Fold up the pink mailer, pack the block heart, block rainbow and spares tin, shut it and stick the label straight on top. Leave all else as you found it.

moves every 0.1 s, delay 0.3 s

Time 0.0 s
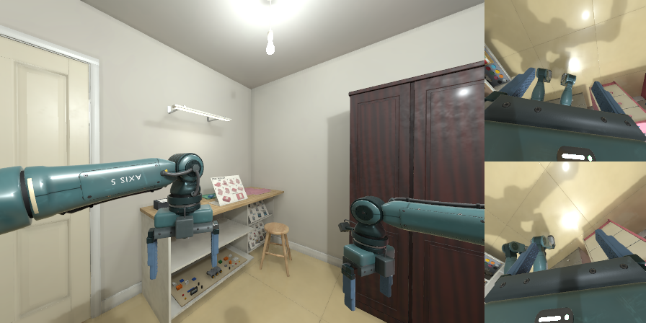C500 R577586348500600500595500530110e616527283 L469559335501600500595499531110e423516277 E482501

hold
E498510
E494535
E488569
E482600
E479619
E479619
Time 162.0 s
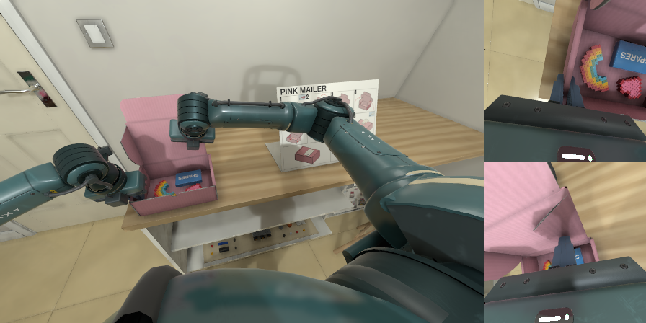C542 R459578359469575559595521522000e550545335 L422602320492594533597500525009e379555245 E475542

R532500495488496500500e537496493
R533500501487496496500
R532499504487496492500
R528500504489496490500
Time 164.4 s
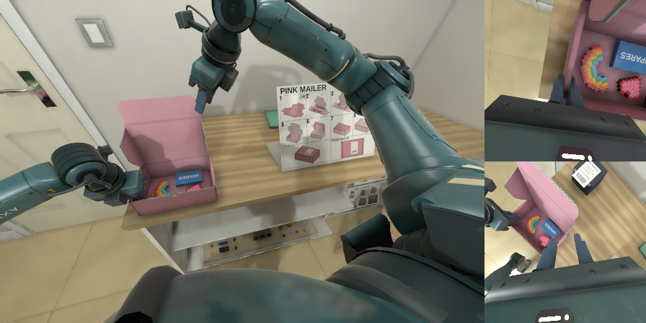C542 R473542350458585532529479593034e565527333 L422601320492594533597500524009e379555245 E475542

R473489507509476494500
R469494512502482495500
R468502516494490496500
R475510510489496497500
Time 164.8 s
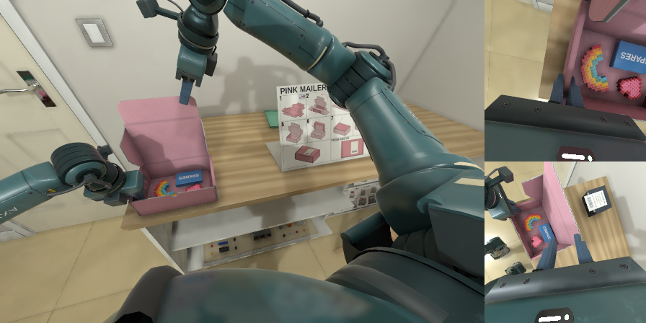C542 R461537353456585529491464593034e555524333 L422601320492594533597500524009e379555245 E475542

R486516502487499497500
R492519499487500497500
R493520499489500497500
R495522502
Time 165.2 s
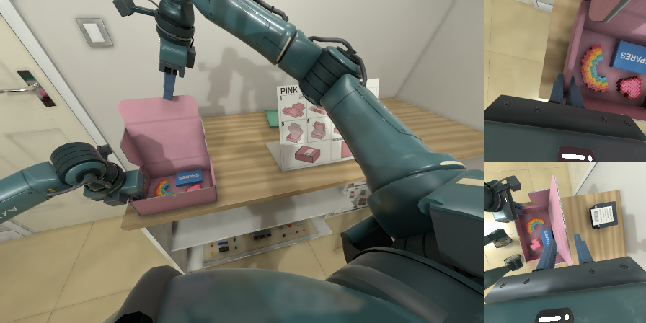C542 R450539357458589514476474594034e540522333 L422601320492594533597500524009e379555245 E475542

R497523504500501500500
R499516504502501501500
R500506502
hold
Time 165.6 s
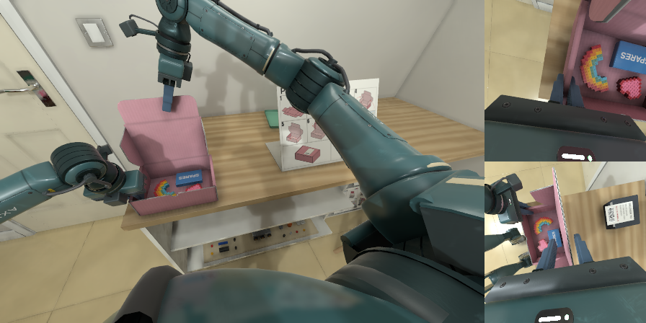C542 R448548357461592503476486596034e534526332 L422601320492594533597500524009e379555245 E475542

hold
R500500500500500500466
hold
hold
hold
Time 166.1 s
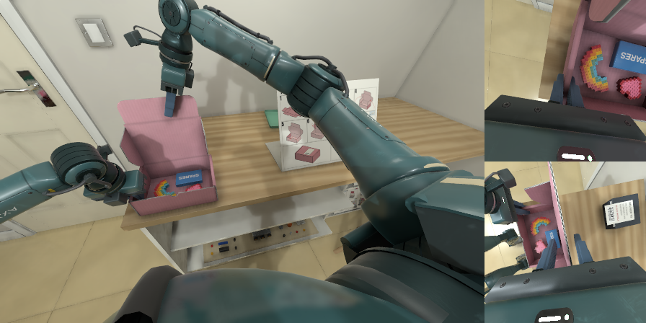C542 R447551358460592505476485596034e535528333 L422601320492594533597500524009e379555245 E475542

hold
hold
hold
hold
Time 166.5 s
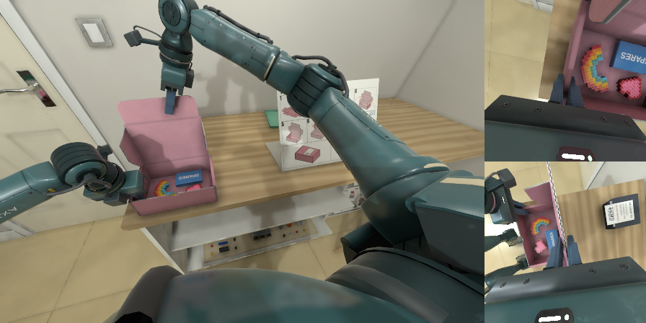C542 R447551358460592505476485596006e535528333 L422601320492594533597500524009e379555245 E475542

R500500500506500501500
R501502498515500503500e517500503
R502503496521500505500
R502503496523500505500
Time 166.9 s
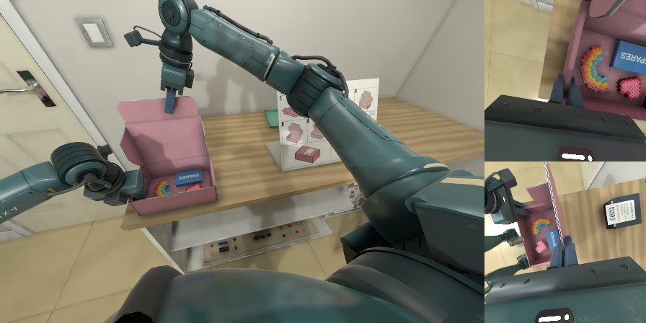C542 R447551358460592504476485596002e535528333 L422601320492594533597500524009e379555245 E475542

R502504496523500505500
R502504497523500505500
R501505499522500505500
R500506503522501505500e511502500
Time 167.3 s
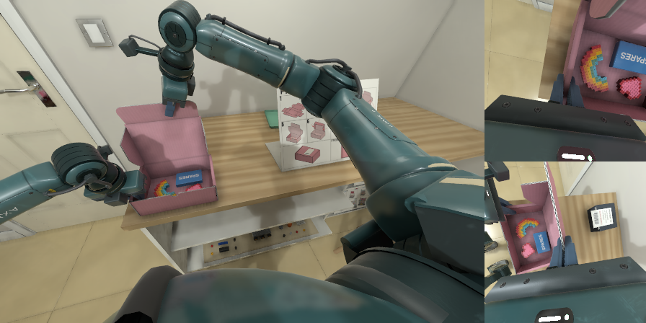C542 R448551356454583530478456587002e543529334 L422601320492594533597500524009e379555245 E475542

R500507505522501505500 Le499496500
R500507506522500505500
R499508508522500505500
R498510512522501505500
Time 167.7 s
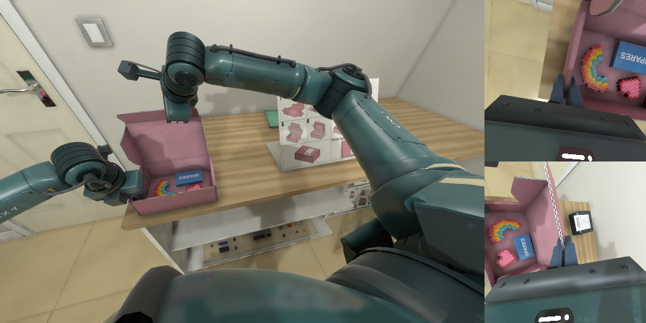C542 R448552355448565555483429568002e550530335 L422601320492594533597500524009e379555245 E475542

R497512516521501505500
R497513519521501505500
R496515520521501505500
R496516520520501505500
